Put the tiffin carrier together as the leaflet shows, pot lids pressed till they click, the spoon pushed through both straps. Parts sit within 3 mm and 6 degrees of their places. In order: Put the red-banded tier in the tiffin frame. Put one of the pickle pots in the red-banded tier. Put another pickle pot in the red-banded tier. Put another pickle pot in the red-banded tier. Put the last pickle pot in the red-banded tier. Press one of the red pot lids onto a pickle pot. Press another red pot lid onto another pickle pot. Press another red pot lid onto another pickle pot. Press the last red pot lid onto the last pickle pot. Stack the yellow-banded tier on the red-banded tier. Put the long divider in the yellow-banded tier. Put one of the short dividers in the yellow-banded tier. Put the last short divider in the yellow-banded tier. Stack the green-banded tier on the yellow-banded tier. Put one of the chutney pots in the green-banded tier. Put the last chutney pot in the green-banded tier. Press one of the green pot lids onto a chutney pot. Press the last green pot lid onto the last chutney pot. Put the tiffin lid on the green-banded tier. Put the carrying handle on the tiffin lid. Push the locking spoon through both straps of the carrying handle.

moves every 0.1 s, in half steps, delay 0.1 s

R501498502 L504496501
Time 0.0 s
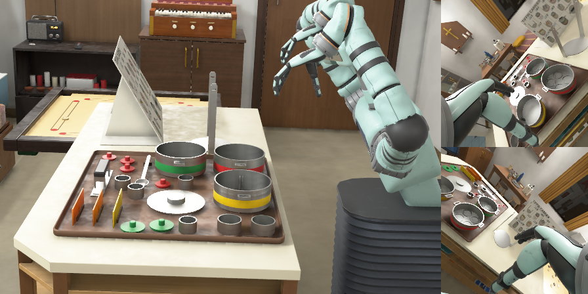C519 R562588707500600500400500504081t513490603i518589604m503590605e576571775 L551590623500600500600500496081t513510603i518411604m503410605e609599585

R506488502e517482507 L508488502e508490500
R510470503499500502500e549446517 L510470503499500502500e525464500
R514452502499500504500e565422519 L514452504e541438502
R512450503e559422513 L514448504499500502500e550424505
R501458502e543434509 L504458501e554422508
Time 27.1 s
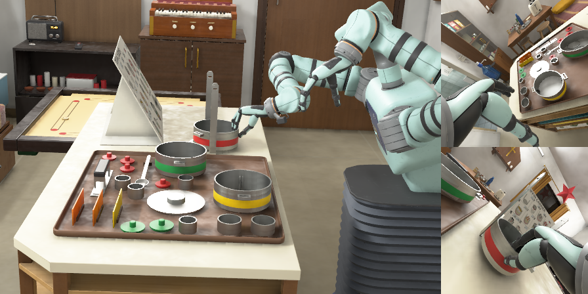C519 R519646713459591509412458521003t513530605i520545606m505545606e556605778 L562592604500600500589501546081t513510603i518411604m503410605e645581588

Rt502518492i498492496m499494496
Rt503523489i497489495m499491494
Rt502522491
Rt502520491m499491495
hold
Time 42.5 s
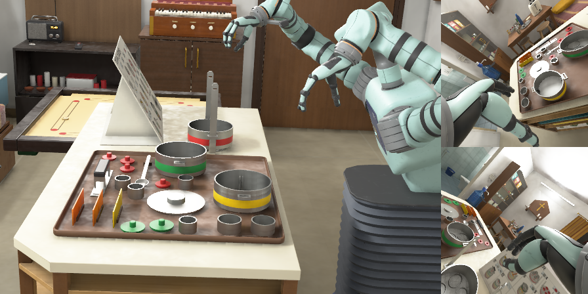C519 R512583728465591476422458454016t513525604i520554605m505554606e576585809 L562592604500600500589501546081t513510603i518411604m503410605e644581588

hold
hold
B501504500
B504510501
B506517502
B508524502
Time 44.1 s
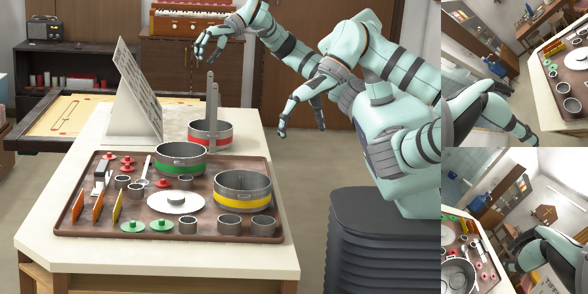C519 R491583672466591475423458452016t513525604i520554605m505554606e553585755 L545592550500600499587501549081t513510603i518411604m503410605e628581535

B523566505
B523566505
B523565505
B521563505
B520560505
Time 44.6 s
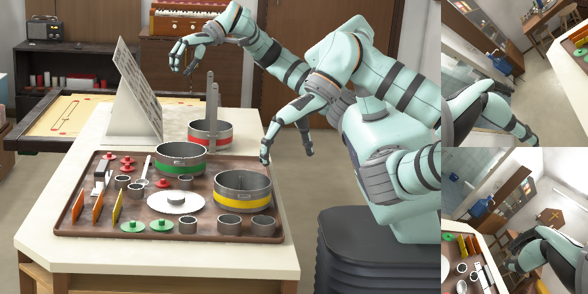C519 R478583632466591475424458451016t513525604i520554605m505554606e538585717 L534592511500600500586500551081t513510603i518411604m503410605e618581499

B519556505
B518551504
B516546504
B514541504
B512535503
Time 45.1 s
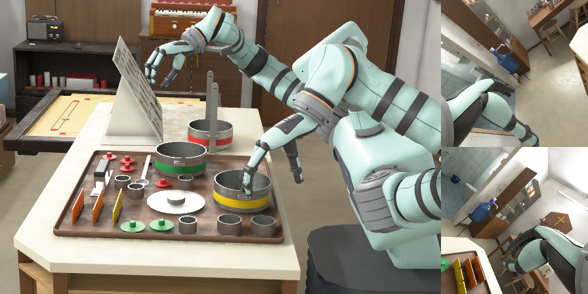C519 R468583599466591474425458449016t513525604i520554605m505554606e526585685 L526592479500600500585500552081t513510603i518411604m503410605e610581469

B510528502
B508522501
B505515501
B502507501
hold
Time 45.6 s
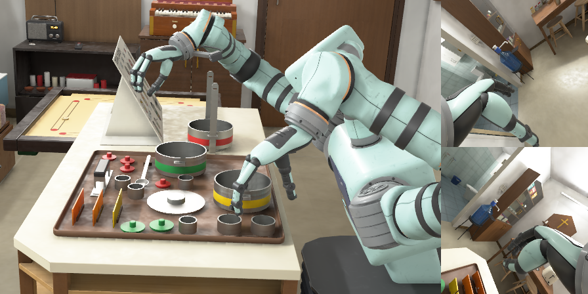C519 R463583583467591474425458449016t513525604i520554605m505554606e521585670 L522592464500600500585500553081t513510603i518411604m503410605e606581454

R505496507
hold
hold
hold
hold
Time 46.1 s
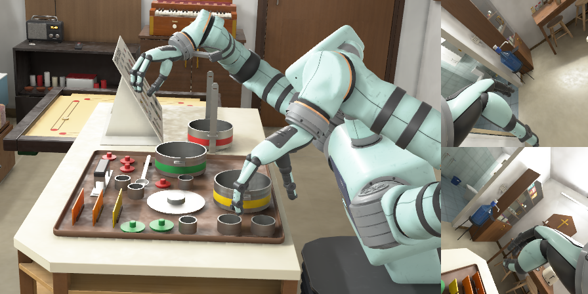C519 R463583584467591474425458449016t513525604i520554605m505554606e521585669 L523592464500600500585501553081t513510603i518411604m503410605e606581454

hold
R505500507
R512514516500500497500
R519532531504500495500i500499500m500499500
R528550546507498493500t500501500
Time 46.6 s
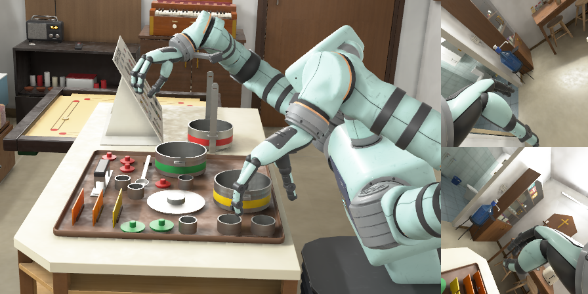C519 R464585585467591474425458449016t513525604i520554605m505554606e521586671 L522592464500600500585501553081t513510603i518411604m503410605e606581454

R535564556507498490500
R537570559507498490500
R538572561507498490500
R538574561508498487500
R537574559508498487500
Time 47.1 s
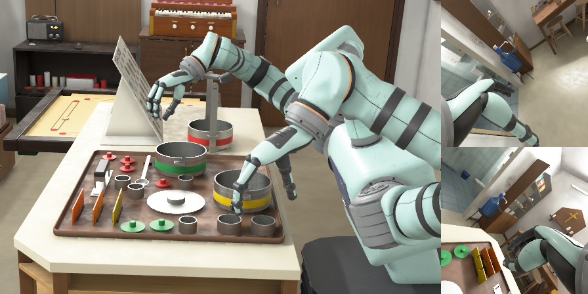C519 R472603600474595480423467445014t513526604i520553605m505553605e531593685 L522592464500600500585501553081t513510603i518411604m503410605e606581454

R537574559508498487500
R537574559509498489500
R537572559509498489500
R537572559508498487500
R535568556508498487500
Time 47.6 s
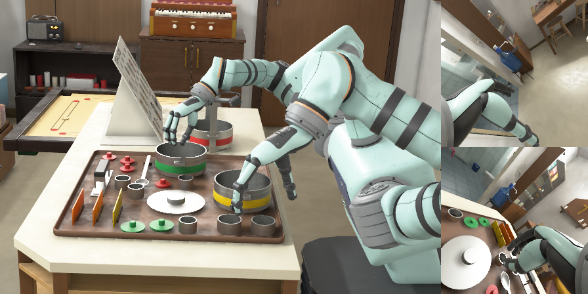C519 R481624617484598488422480441014t513526604i520553605m505553605e547597697 L522592464500600500585501553081t513510603i518411604m503410605e606581454

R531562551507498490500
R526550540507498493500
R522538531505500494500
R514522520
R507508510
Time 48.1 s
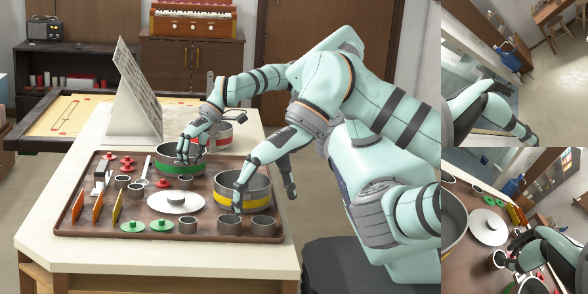C519 R488640630492599494421490439014t513526604i520553605m505553605e560597702 L523592464500600500585501553081t513510603i518411604m503410605e606581454

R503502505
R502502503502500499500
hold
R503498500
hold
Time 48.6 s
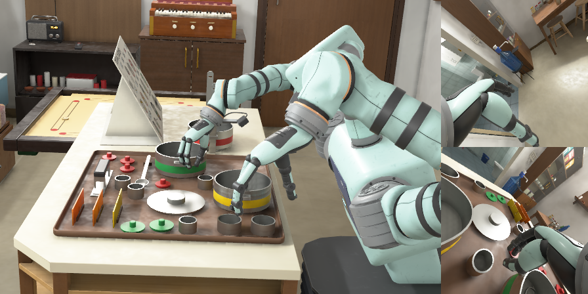C519 R489643632493600495421491439014t513526604i520553605m505553605e561597702 L522592464500600500585501553081t513510603i518411604m503410605e606581454

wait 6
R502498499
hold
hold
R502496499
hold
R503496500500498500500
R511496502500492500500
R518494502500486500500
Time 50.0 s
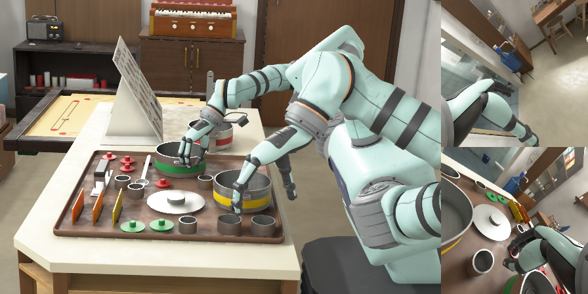C519 R489642632493600495422491438014t513526604i520553605m505553605e561597702 L522592464500600500585501553081t513510603i518411604m503410605e606581454

R527496500500478500500
R533496501499472498500
R533498501499472498500
R530498501500474500500
R526498502500478500500
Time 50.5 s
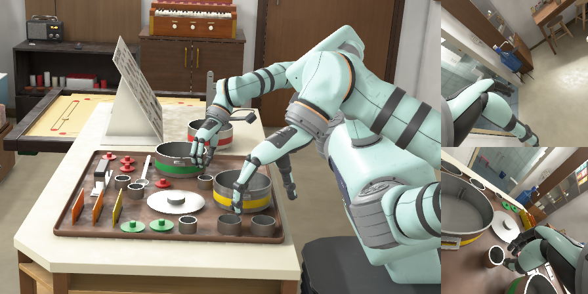C519 R496642633495600493438491422014t513526604i520553605m505553605e567595702 L523592464500600500585501553081t513510603i518411604m503410605e606581454

R518496502499484498500
R513496501499490498500
R507498500500494500500
hold
R503498500
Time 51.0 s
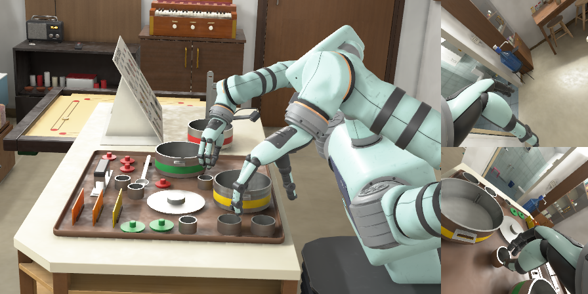C519 R500642633496600492447491416014t513526604i520553605m505553605e569594703 L522592464500600500585501553081t513510603i518411604m503410605e606581454

hold
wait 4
R503514500
R501532502
R500538500
R502534499t500502500i500497500m500497500
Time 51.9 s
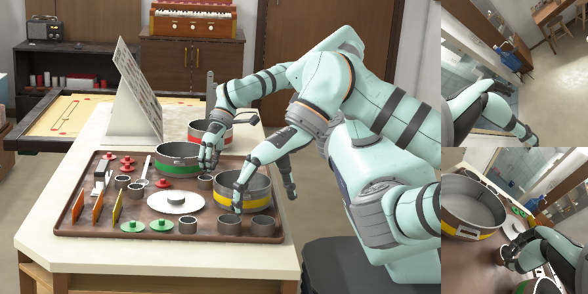C519 R500646633496600492447491416014t513526604i520553605m505553605e569595703 L523592464500600500585501553081t513510603i518411604m503410605e606581454

R503524500t500504500i500495500m500495500
R503514500t500504500i500494500m500494500
R503506500t500504500i500494500m500494500
Rt500504500i500494500m500494500
R502498499t500504500i500494499m500495499
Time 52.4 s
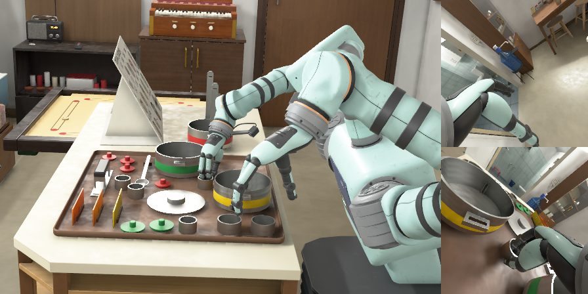C519 R500653633496600492447491416005t513530604i520547606m505547606e567596703 L523592464500600500585501553081t513510603i518411604m503410605e606581454

Rt500502499i500498499m500498499
Rt501509497i499496498m500497498
R501498502t502515494i498494497m499494496
Rt502516494i498493497m499493496
R503494500t502516494i498492497m499492496
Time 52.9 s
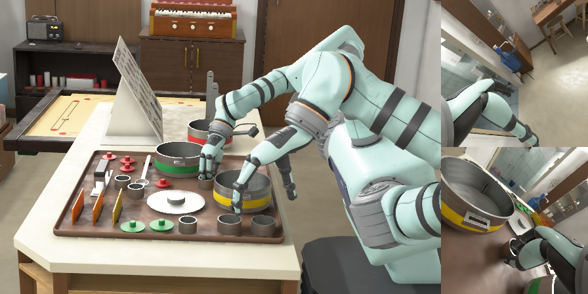C519 R500653633496600492447491416000t513532604i520544605m505544605e567596703 L522592464500600500585501553081t513510603i518411604m503410605e606581454

R503472500
R500448500
R496428505
R488418518501502502500
R470432541500508500500
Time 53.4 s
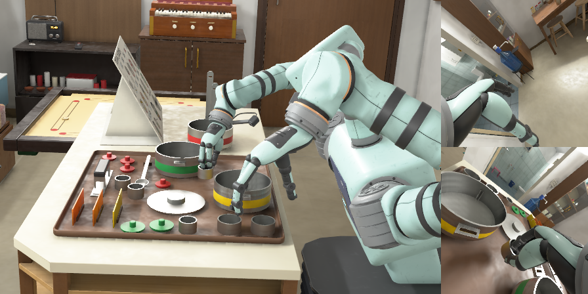C519 R499643634496600492447491416000t513532604i520544605m505544605e569594703 L523592464500600499585501553081t513510603i518411604m503410605e606581454

R451452562500514500500
R442468573500516500500
R438476575500516500500
R438476578501516502500
R439476577501516502500
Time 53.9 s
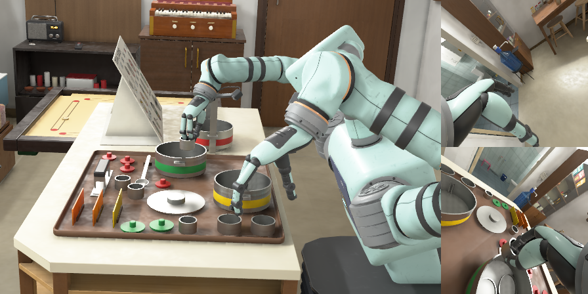C519 R485631649495600493437491422000t513532604i520544605m505544605e566595702 L522592464500600500585501553081t513510603i518411604m503410605e606581454

R443478579501516502500
R448480583503516500500
R472482588503518500500
R500484593502520503500
R533488592502518503500
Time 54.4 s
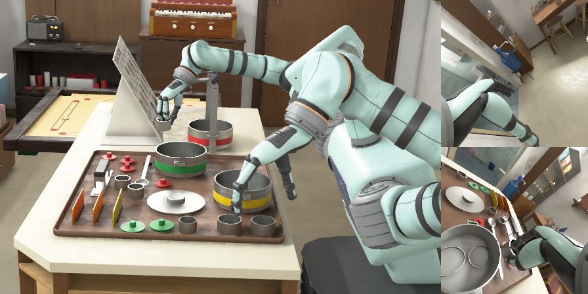C519 R469626671495600493427491433000t513532604i520544605m505544605e558598701 L522592464500600500585501553081t513510603i518411604m503410605e606581454

R558494582503516500500
R569496576502516499500e566482500
R571498572500516500500e565488498
R571498572500516500500
R569500574502514499500
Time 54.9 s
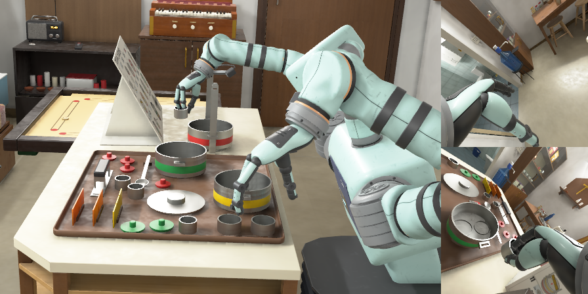C519 R482624694492600495417490445000t513532604i520544605m505544605e575593703 L523592464500600500585501553081t513510603i518411604m503410605e606581454

R566506569502514499500
R560516561502514499500
R539534538e523508498
R516546513500502500500e508514504
R504538502
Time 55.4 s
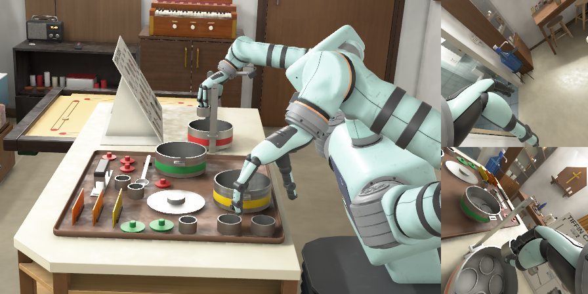C519 R496629712492600497411491455000t513532604i520544605m505544605e587592702 L523592464500600500585501553081t513510603i518411604m503410605e606581453

R502522499
R502508499
hold
hold
hold
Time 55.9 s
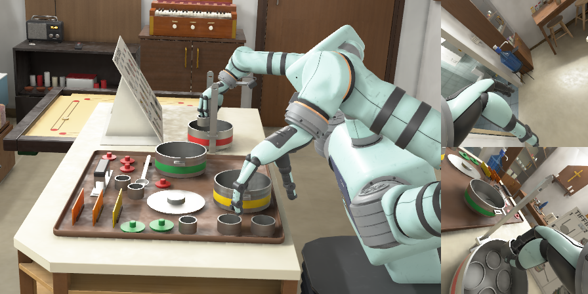C519 R496636713492600496411491456000t513532604i520544605m505544605e588593702 L522592464500600499585501553081t513510603i518411604m503410605e606581453

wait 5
R502518499496500505500
R502538499494500512500e508522504
R504548499492500520500e517536507
R504550499492500523500e523542505
R504538499496500515500
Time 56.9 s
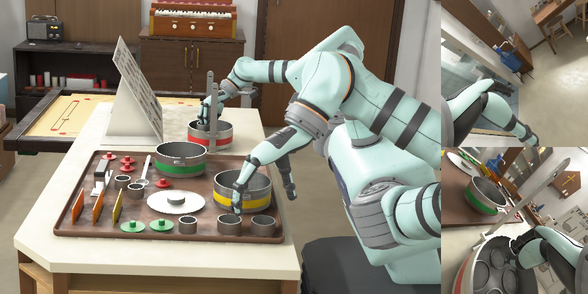C519 R496643713484598492412482456000t513532604i520544605m505544605e590597703 L522592464500600500585500553081t513510603i518411604m503410605e606581454

R504520499
R503508498
R500504497
R502504499t501515494i499493497e497510502
R502502499500500497500e495512503
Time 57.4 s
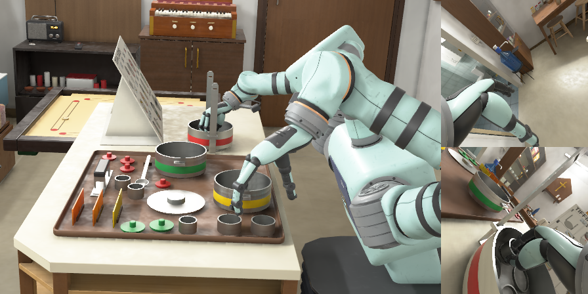C519 R496650713477597489413475457000t513532604i520544605m505544605e592601704 L522592464500600499585501553081t513510603i518411604m503410605e606581453

R502498499503500490500e488502504
R500498497504500485500
R499498498503500483500
R499496498504500485500e481498504
R499496498
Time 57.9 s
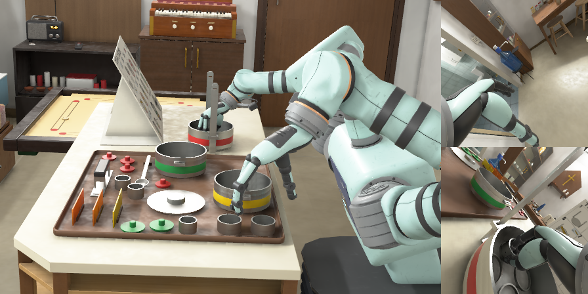C519 R496651713487599492412485456000t513532604i521544605m505544605e589601704 L522592464500600499585501553081t513510603i518411604m503410605e606581454

hold
hold
hold
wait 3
Rt500508497i499497499m500496498
Rt500499500i500499500m500499500
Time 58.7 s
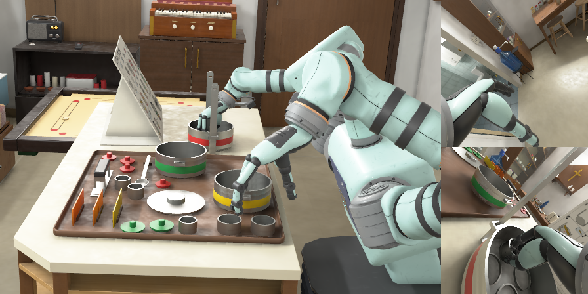C519 R496651713490599494411488456000t513532604i521543605m505544605e588602704 L522592464500600499585501553081t513510603i518411604m503410605e606581454

Ri500501500m500501500
Rt500499500i500502500m500502500
R502496499t500499500i500503500m500503500
Rt500498500i500503500m500503500
Rt500495500i500507500m500507500
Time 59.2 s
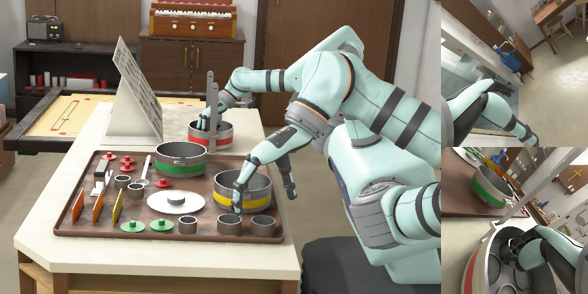C519 R496651713490599494411488456005t513529604i521546605m506547606e588602704 L522592464500600499585501553081t513510603i518411604m503410605e606581454

Rt500496500m500505500
Rt500498500
Ri499502500
Rt500501500
hold
R502494499
hold
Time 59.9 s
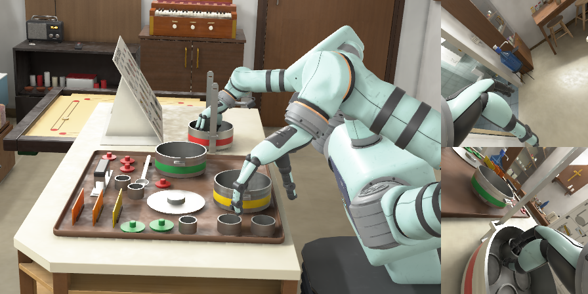C519 R496651713490599494411488456013t513526604i520552605m506552606e588602704 L522592464500600499585501553081t513510603i518411604m503410605e606581454

R502480499
R502456499
R502432496
R499412496
R486408483500498500500t500499500
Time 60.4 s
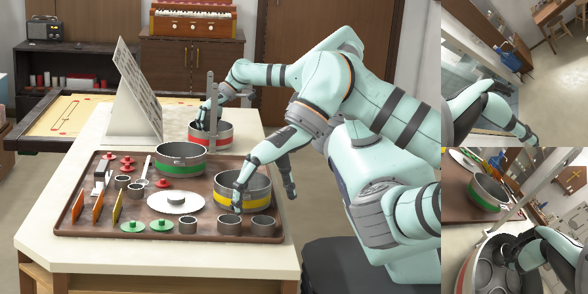C519 R496642713490599494411488456013t513527604i520552605m506552606e589601704 L522592464500600499585501553081t513510603i518411604m503410605e606581454

R462420463500492500500
R442446446500488500500
R429474435500486500500
R425490428500484500500
R424496427502484499500
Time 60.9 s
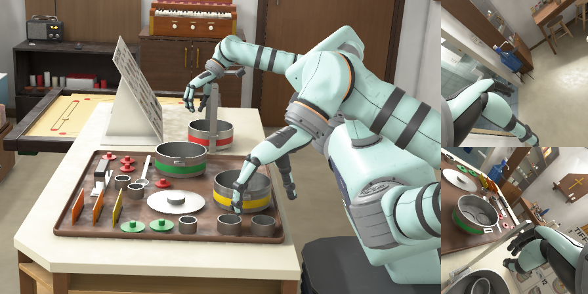C519 R485626701491599493415489449014t512526604i520552605m506552606e577597704 L522592464500600499585501553081t513510603i518411604m503410605e606581454

R424496427501484502500
R424496427501486502500
R427498424501486502500
R429502420501484502500e418492477
R437508417501484502500e423490474
